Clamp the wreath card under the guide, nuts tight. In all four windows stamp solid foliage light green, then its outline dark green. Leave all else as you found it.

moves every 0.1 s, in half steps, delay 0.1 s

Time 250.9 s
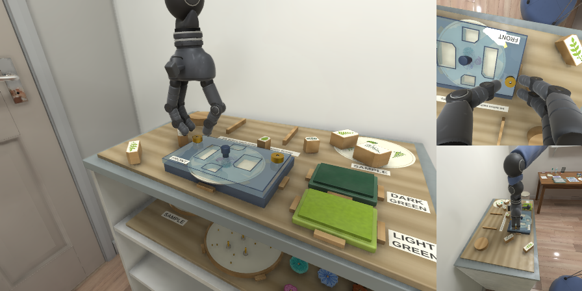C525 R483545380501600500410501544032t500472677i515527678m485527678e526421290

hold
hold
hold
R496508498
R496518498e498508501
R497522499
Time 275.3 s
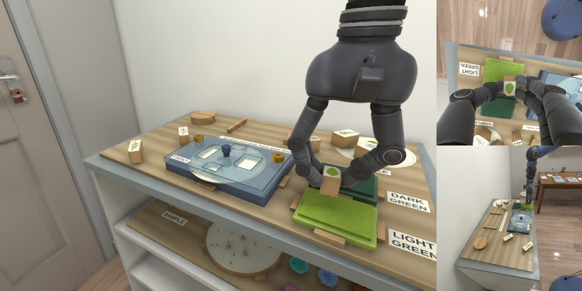C525 R539545322498600502412497548017t500480675i515520678m485520677e525417222

R509530492499510498500
R501530497
R497524499502500499500
R497516499
R496512498
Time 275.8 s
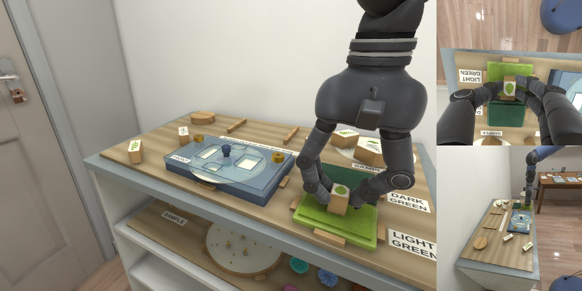C525 R541552320498600502416497554017t500480675i515520678m485520677e526419222

hold
hold
R497498499
R496482500
R492454505500506500500
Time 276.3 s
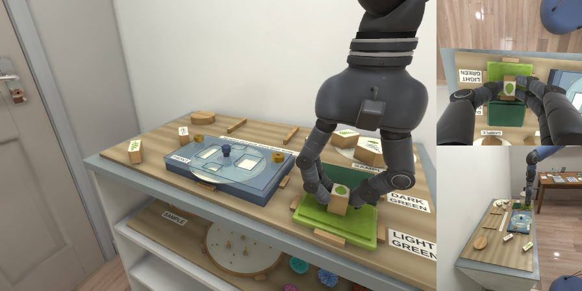C525 R541552320498600502416497554017t500480675i515520678m485520677e525419222

R484430515499516498500
R468438539499536498500
R453464561500554500500
R444486576498568501500
R443494582498574501500
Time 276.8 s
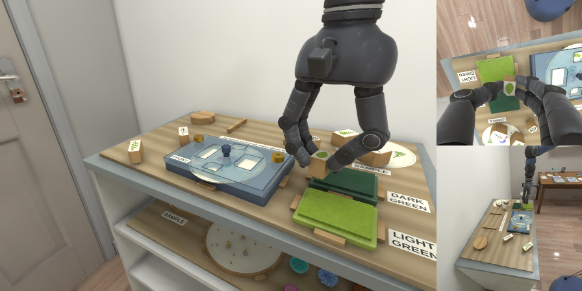C525 R534540329500600503436498576017t500480675i515520678m485520677e526417225

R440496584498578501500
R439496582500580500500
R437496583500580500500
R435496584500578500500
R439496582501576502500
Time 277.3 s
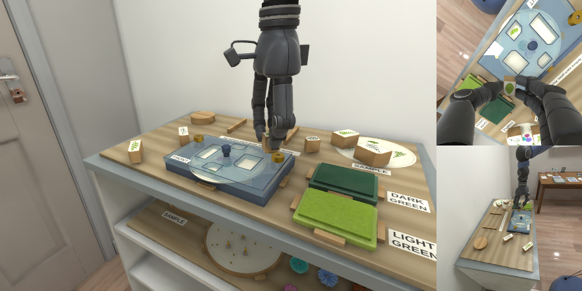C525 R518540354501600501508498600017t500480675i515520678m485520677e530420252

R443496577501572502500
R450500567500564500500e498484582
R461510551500550500500e496482569
R475516535502534499500e498504544
R485520514
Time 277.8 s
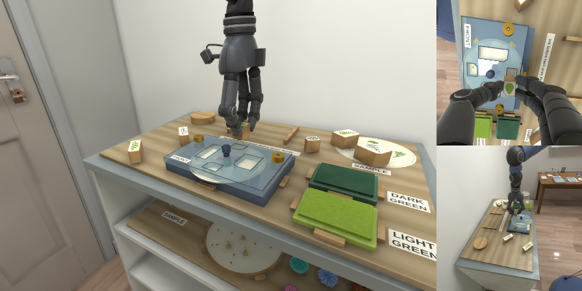C525 R508542369501600501554499584017t500480675i515520678m485520677e530419269

R492518503
R497508499
R497500499500500500500
R496496500500502500500
hold
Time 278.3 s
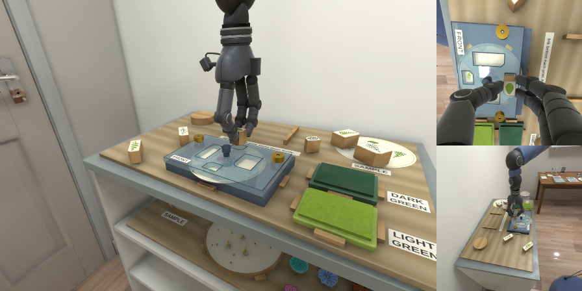C525 R507545370501600501557498582017t500480675i515520678m485520677e529422271

hold
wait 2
R498500501501500497500
R498504504
R498506504501500497500
R498504501
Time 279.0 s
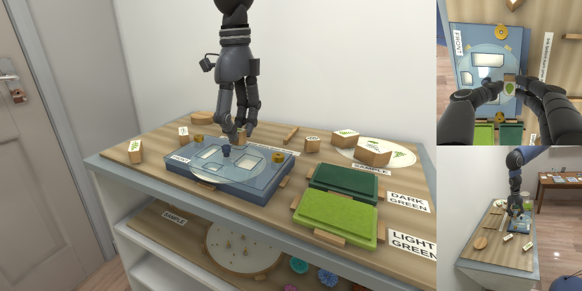C525 R507546371502600502558497582017t500480675i515520678m485520677e529422272

R497504499
R496506498
R497508499
R497508499
hold
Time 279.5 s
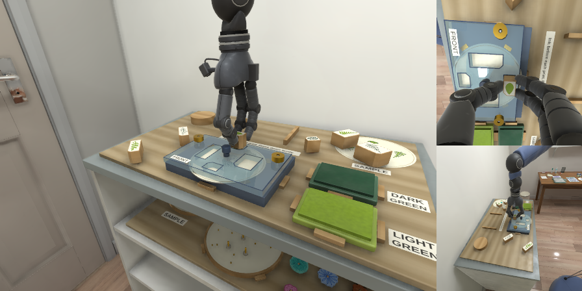C525 R507548371503600502558497582017t500480675i515520678m485520677e529423272

hold
hold
R497504499
R497512499
R497514499
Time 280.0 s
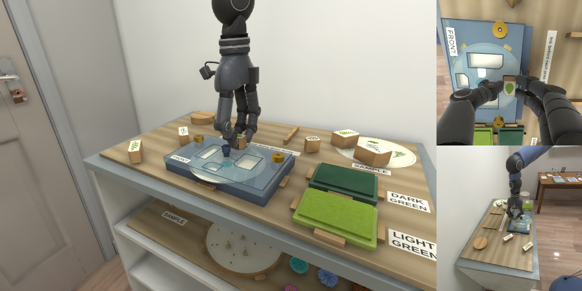C525 R507550371503600502558497582017t500480675i515520678m485520677e529424272

R497512499
R497514499
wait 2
R497516499
hold
R497516499
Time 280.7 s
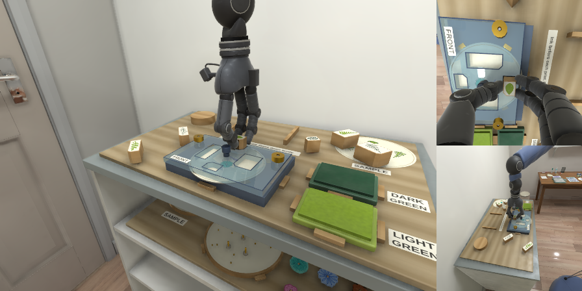C525 R507550371503600502557497582017t500480675i515519677m485520677e529425272

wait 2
R497506499
R497492499e501492497
R497468499500498500500
R499446503500492500500
R509448506500474500500
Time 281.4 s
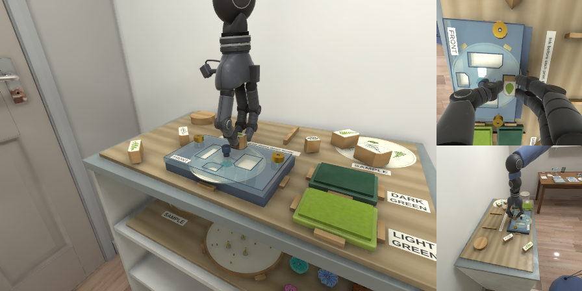C525 R507547371502600502556497583017t500480675i515520678m485520677e529423272

R518470510500452500500
R529492515500432500500e498486508
R536502520500420500500
R538506523499414498500
R538504523500414500500e497490521
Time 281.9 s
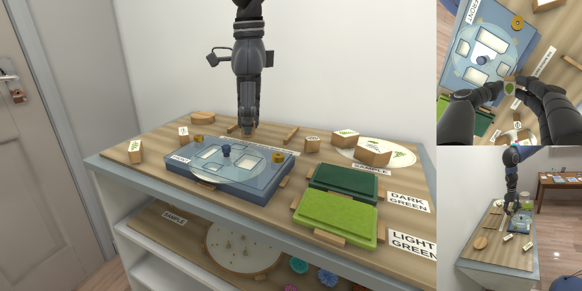C525 R514543375501600503506497600017t500480675i515520678m485520677e529418273

R536504520500414500500e496486524
R535506518502414499500e497488521
R532516517502424499500
R525532513501440497500
R514544507499466498500
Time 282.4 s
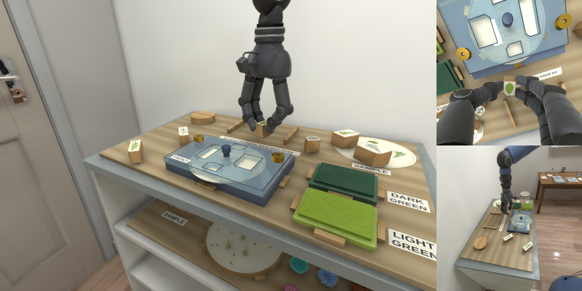C525 R524546380499600503438497579017t500480675i515520678m485520677e529415278

R502548503500486500500
R497538499
R496522498
hold
R497500499
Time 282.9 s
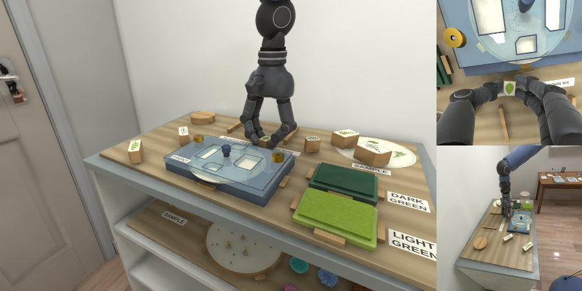C525 R525556380498600502430497572017t500480675i515520678m485520677e528420282

hold
hold
Rt500522491i500481493m500482493
R497496499t500508497i500493498m500494498
Rt500499500i500501500m500501500
Rt500498500i500502500m500502500
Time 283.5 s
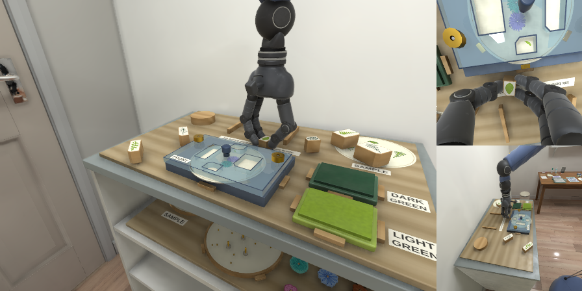C525 R525556380499600502430497572019t500479675i515520678m485520678e528420282

R497496499t500497500i500503500m500503500
R497492499t500497500i500504500m500504500
R498480501t500486500i500513500m500513500
R500468500500498500500t500487501i500513500
R507460500500484500500
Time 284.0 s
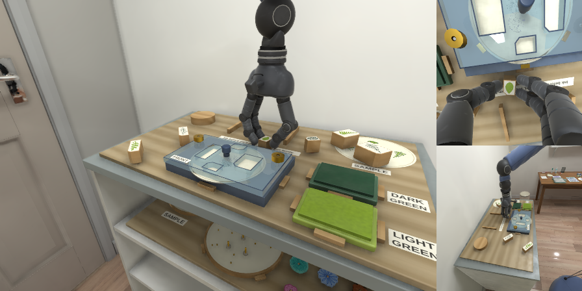C525 R526555380499600502430497572031t500473676i515526678m485526678e528420281

R519458500499468498500m500504500
R535470503499444498500
R550486504500424500500e496476519
R557498504500414500500e495476525
R560496504499410498500e493478530
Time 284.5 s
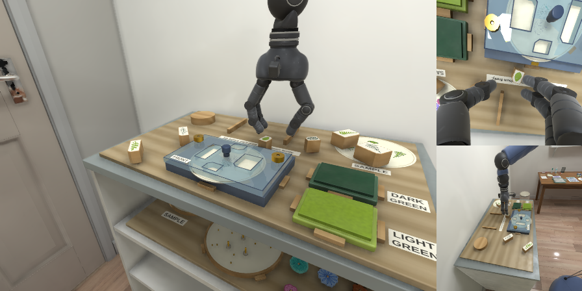C525 R533548381498600502409498541050t500463677i515536678m485535678e528414282

R557496504499410498500e493484533
R559492503501410497500e491480534
R558496501501410497500e489478535
R559496503501408497500
R560494504501406497500
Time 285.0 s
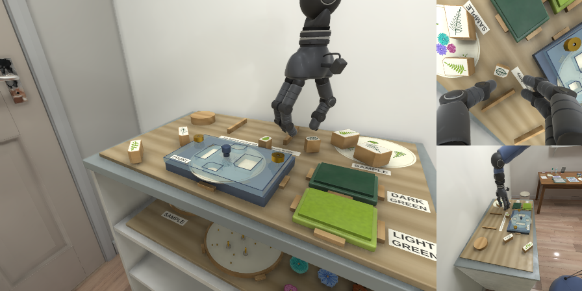C525 R549548381498600500408498462050t500463677i515536678m485535678e526407289

R562494503501404497500
R562496503502406499500
R560496504502406499500
R556494502501412497500e489504538
R550494504501420497500e495522522
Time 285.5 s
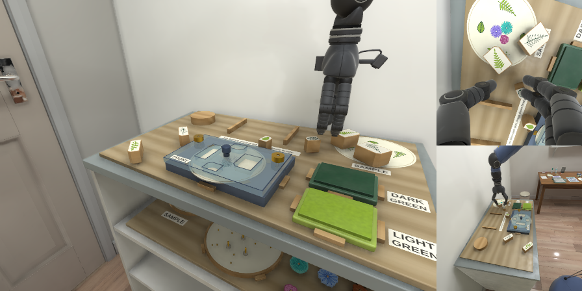C525 R566548382499600499468499405050t500463677i515536678m485535678e523402299

R542496502502432499500e500542514
R535498499502444499500e501544509
R525500498502460499500e502540506
R513502499501476497500e500534507
R503502501499488498500
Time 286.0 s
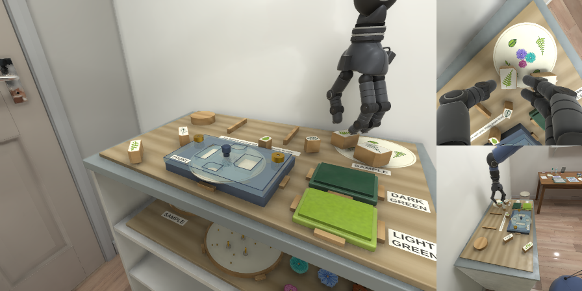C525 R577548383500600500525500403050t500463677i515536678m485535678e523408300

hold
hold
hold
hold
R496504500
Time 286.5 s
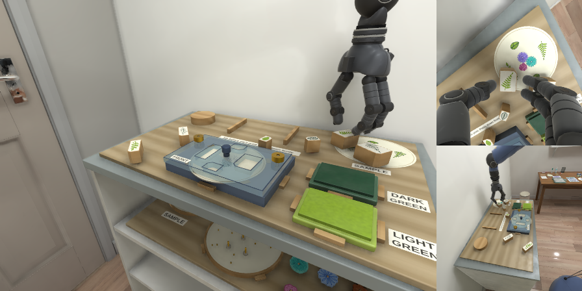C525 R578548383500600500530500405050t500463677i515536678m485535678e523409301

R495514503e499534513
R495524503e501552509
R497530499e500558507
R496526498e500550507
R497514499e498536508
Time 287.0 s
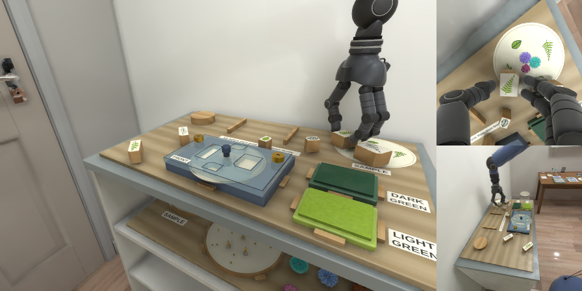C525 R578554384500600499530499405050t500463677i515536678m485535678e523416301

R496504500
hold
R497492499
hold
hold
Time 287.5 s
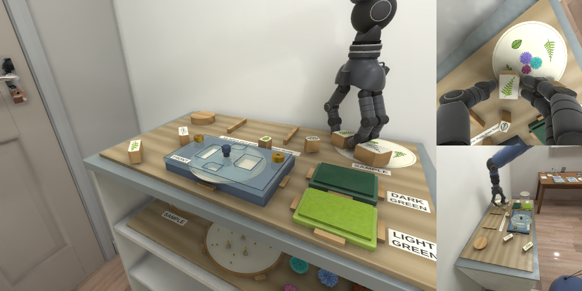C525 R578556384500600500530500404050t500463677i515536678m485535678e523419300

hold
Rt500505500i500495500m500495500
hold
Rt500505500i500495500
Rt500505500i500495500m500495500
Rt500505500i500495500m500496500
Rt500501500i500495500m500495500
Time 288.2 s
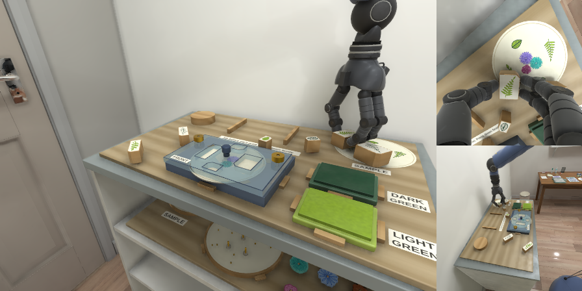C525 R578556384500600500530500404039t500469677i515530678m485530678e523419300

Rt500505498i500496499m500496499
Rt500518494i500488496m500488496
Rt500529488i500480493m500480493
Rt500532487i500477492m500477492
R497488499t500531487i500476492m500476492
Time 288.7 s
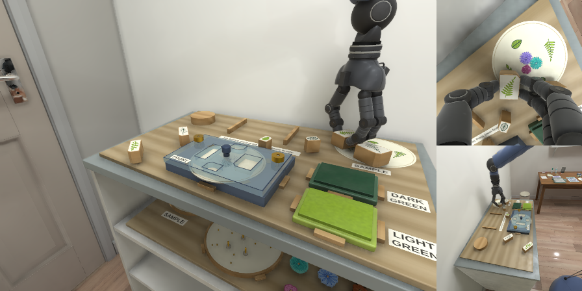C525 R578556384500600500530500404034t500472676i515528678m485528678e523419300

R497476499i500476491e502516499
R494456494500502500500e504506488
R490438485500508500500
R482432469500522500500
R463460443500538500500
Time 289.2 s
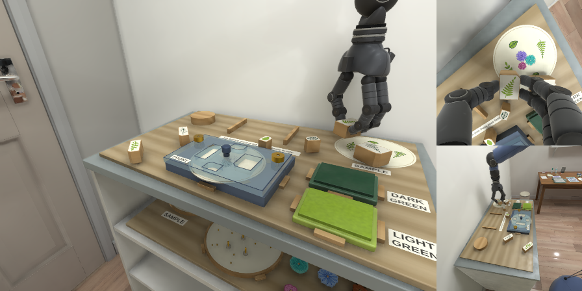C525 R577546382501600500526500403033t500472676i515528678m485528678e525416295

R454480420500554500500
R447494406499564503500
R444500401499570503500e515510393
R440502398498572501500e508504398
R438500400498572501500e505506400
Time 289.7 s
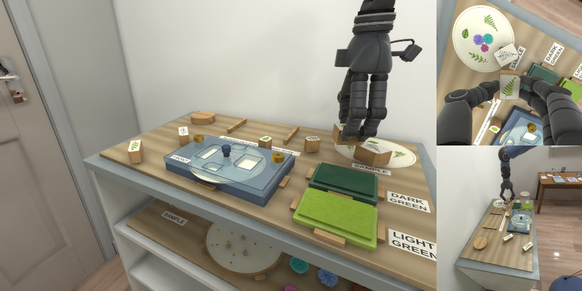C525 R564543360501600500473500404033t500472676i515528678m485528678e530415268

R440502398498570504500e501514397
R443498399499570503500
R441506397499570503500
R446498404499566503500
R451500415498560504500
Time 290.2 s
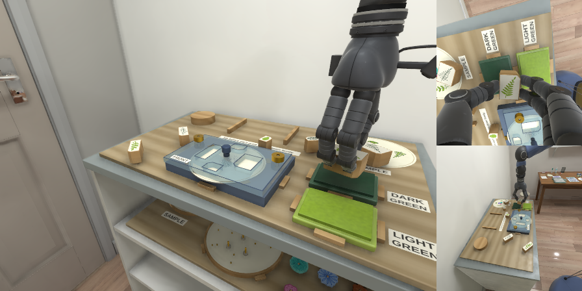C525 R549544334500600500421500439033t500472676i515528678m485528678e529417238

R460506433497548502500
R471516455498534501500
R481526474498518501500e495510484
R491534487e497514499
R496532498e501518509
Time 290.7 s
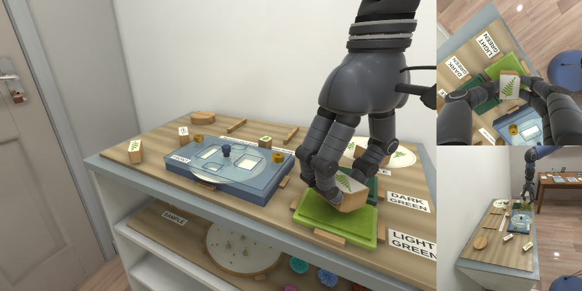C525 R541549321499600499406499467033t500472676i515528678m485528678e526420223

R497526499500500500500
R497516499
hold
hold
hold
